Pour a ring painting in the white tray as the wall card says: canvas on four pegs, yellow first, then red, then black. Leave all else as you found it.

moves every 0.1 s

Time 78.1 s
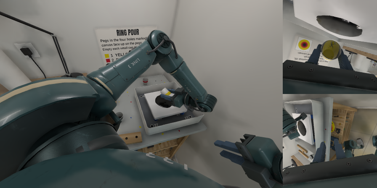C542 R564589275484580558546558433026e596597194 L535596354441537572426512433045e513529333 E547542

hold
hold
hold
hold
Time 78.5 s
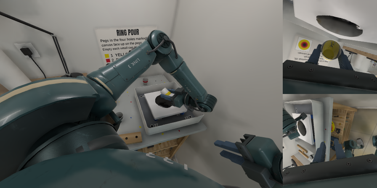C542 R564589275484580558546558433026e596597194 L535596354441537572426512433045e513529333 E547542

hold
hold
hold
hold
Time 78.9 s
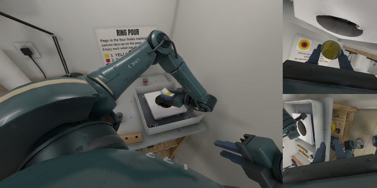C542 R564589275484580558546558433026e596597194 L535596354441537572426512433045e513529333 E547542

hold
L499501501497500497500
L498502502493500493500
L497502502490500489500
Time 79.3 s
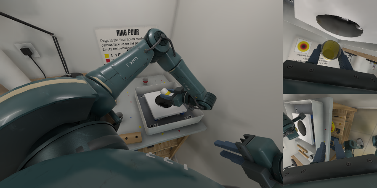C542 R564589275484580558546558433026e596597194 L535596354443543570427513433045e510527335 E547542

L497503502488500487500
L497504502487500487500
L497504502487500487500e472491512
L498504502488499486500
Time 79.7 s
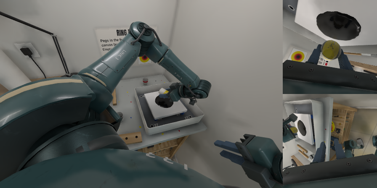C542 R564589275484580558546558433026e596597193 L534598355454566559429513430045e498523341 E547542

L498504502488499486500
L498504502487500486500
L498504502487500486500
L499502501487500486500
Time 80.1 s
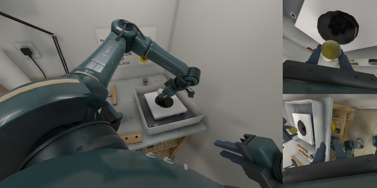C542 R564589275483580558546558433026e596597194 L533599356470584544433514427045e483523347 E547542

L499500501488500487500
L499500501488500486500
L499500501488499486500
L500500503488499486500
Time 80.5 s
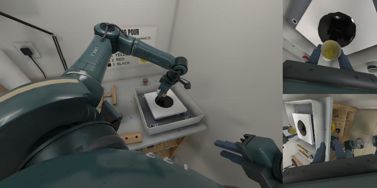C542 R564589275484580558546558433026e597597194 L533599356488596527436513425045e468525350 E547542

L501500506487498487500
L503501515488495488500
L504501523489492488500
L505501526490490487500
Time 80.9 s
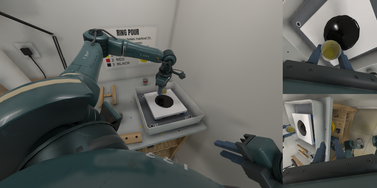C542 R564589275484580558546558433026e596597194 L534600362505599509443510418045e458530351 E547542

L505500526491490487500
L506499527491490487500
L506499527492491486500
L506500527492491486500
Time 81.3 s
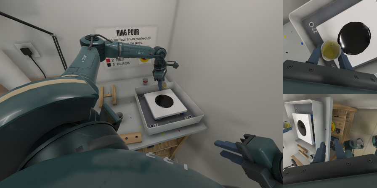C542 R564589275484580558546558433026e596596194 L537599374525597497458508410045e453535351 E547542

L505499528493490486500
L506499528494490486500
L506499528494491485500
L506498529494491485500
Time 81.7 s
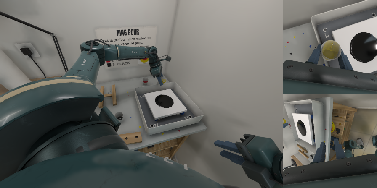C542 R564589275484580558546558433026e596596194 L540599386546588491473505404045e452540351 E547542

L505498529495491485500
L506498528496491484500
L506498529497490484500
L506501530497490484500
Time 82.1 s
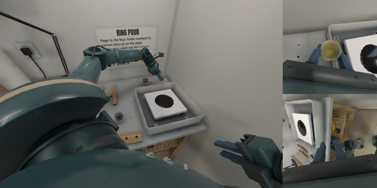C542 R564589275484580558546558433026e596596194 L542598399566575493487502401045e453545351 E547542

L505507528497491485500
L503523521498493489500
L502538513500496493500
L501544505500498497500
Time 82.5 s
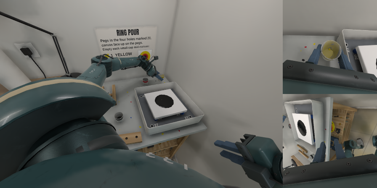C542 R564589275484580558546558433026e596597194 L544607408578562498497500400045e458555351 E547542

L500541501
L500528500
L500514500
L500506500
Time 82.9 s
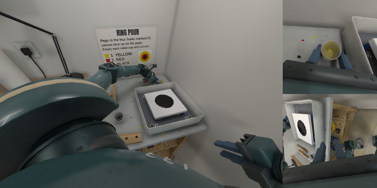C542 R564589275484580558546558433026e596596194 L544620409579561498498499400045e462562350 E547542

L500503500500500500518
hold
L500501499
hold
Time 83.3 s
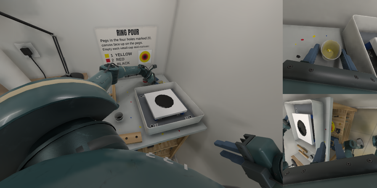C542 R564589275484580558546558433026e596596194 L544621409579561498498500400063e463562350 E547542

hold
hold
hold
hold
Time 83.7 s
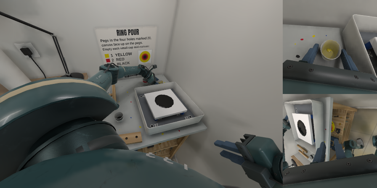C542 R564589275484580558546558433026e596597194 L544621409579561498498499400063e462562350 E547542

L495489500
L490477501
L485467501e478477502
L484461500
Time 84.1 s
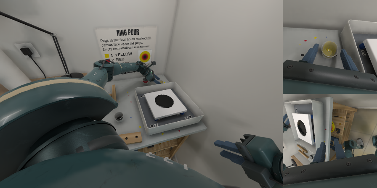C542 R564589275484580558546558433026e596597193 L540612409579561498498500400063e456557351 E547542

L483458500
L482459500
L485465500
L489473499
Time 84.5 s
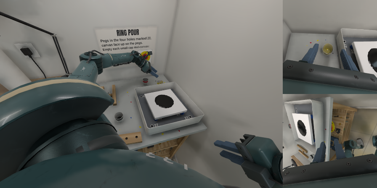C542 R564589275484580558546558433026e596597193 L533595409579561498498500400063e446548350 E547542

L494485500
hold
hold
hold
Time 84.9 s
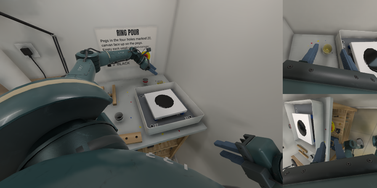C542 R564589275484580558546558433026e596597193 L531591409579561498498499400063e444547350 E547542

L500500500
L490500503501499500500
L469499510501496501500
L445499516500493501500e473494491
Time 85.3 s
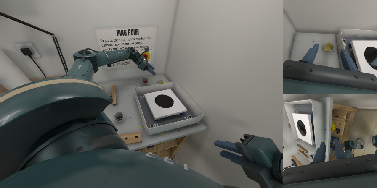C542 R564589275484580558546558433026e596597193 L525591411579562501501500400063e441547349 E547542

L433499517500492500500e468493488
L442500512500493499500e471495488
L464501506500495500500
L487501502
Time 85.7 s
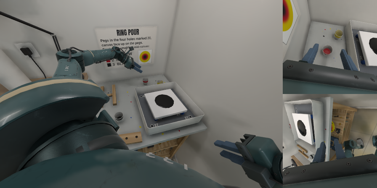C542 R564589275484580558546558433026e597596194 L502591417578562509511500401063e430544344 E547542

hold
hold
hold
L505511500
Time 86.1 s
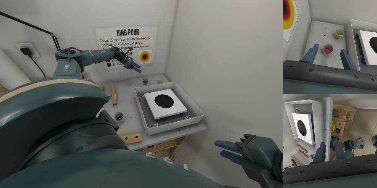C542 R564589275484580558546558433026e597596194 L501591417578562509511500401063e429544344 E547542

L510522501
L512527502
L510525502
L506515501
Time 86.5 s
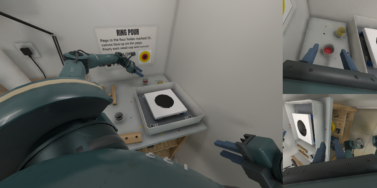C542 R564589275484580558546558433026e596596194 L506601418578562509511500401063e434547346 E547542

L502505500
hold
hold
L505512500500500500497
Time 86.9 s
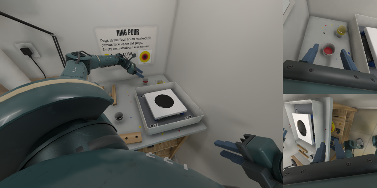C542 R564589275484580558546558433026e596596194 L506603418578562509511500401063e435548347 E547542

L511524499
L516535501500500500497
L517538502
L512529501500500500497
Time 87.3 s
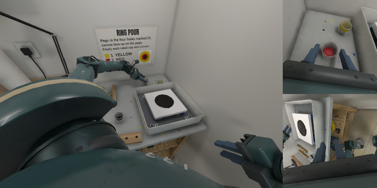C542 R564589275484580558546558433026e597596194 L513616418578562509511500401058e443554349 E547542

L506515501
L502506501500499500497
L502502500
L500501500500500500497
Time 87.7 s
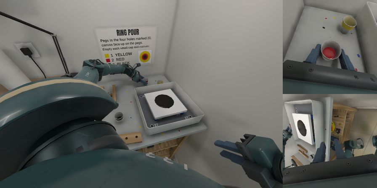C542 R564589275484580558546558433026e596596194 L514620418578562509512500401052e446557349 E547542

hold
L500500500500500500497
hold
L500500500500500500497
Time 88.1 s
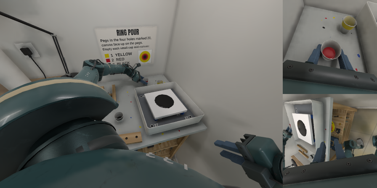C542 R564589275484580558546558433026e596596194 L514621418578562509511500401046e446557349 E547542

hold
hold
L500500500500500500497
hold
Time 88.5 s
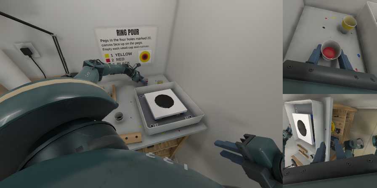C542 R564589275484580558546558433026e596596194 L514621418578562509511500401045e446557349 E547542

hold
L500494500
L500486500
L500470500
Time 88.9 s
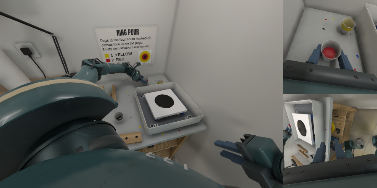C542 R564589275484580558546558433026e596596194 L514618418578562509512500401045e445555349 E547542

L501457499
L502454492500503501500
L506459483500506502500
L511475469500511503500
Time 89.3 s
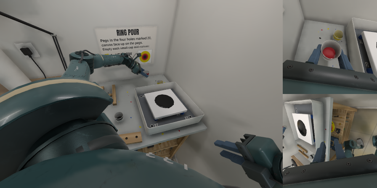C542 R564589275484580558546558433026e597596194 L516599414578563506507500400045e437547348 E547542

L515491456500515503500e488490496
L517499451500517504500
L518500450501517504500
L517501451501517504500
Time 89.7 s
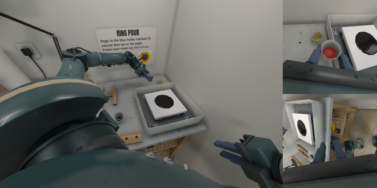C542 R564590275484580558546558433026e596597193 L522598394573567489484501401045e433544346 E547542

L516501451501517504500
L516501451501517504500
L516501451502517504500
L517500451502517504500
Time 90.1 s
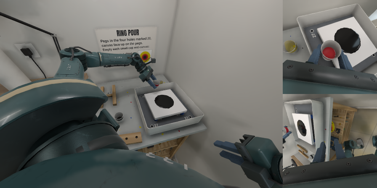C542 R564590275484580558546558433026e596597193 L529599372564572473459502409045e433543346 E547542

L516500453502517504500
Re501500500 L513500460502514503500e510494504
L510500469502511502500
L506500483501506501500
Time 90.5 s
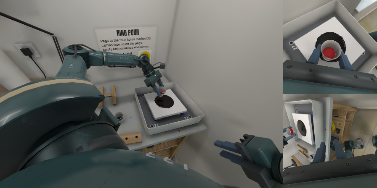C542 R564589275484580558546558433026e596597193 L534598355553576464441503420045e437541347 E547542

hold
hold
L499500500
hold
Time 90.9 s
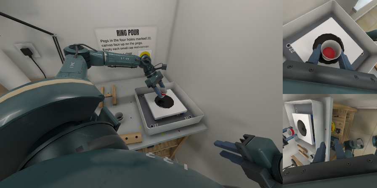C542 R564589275484580558546558433026e596596193 L534599353553577463439503420045e437541347 E547542

L499501501503501503500
L499501503506501507500
L498501504509500510500
L497502504512500512500
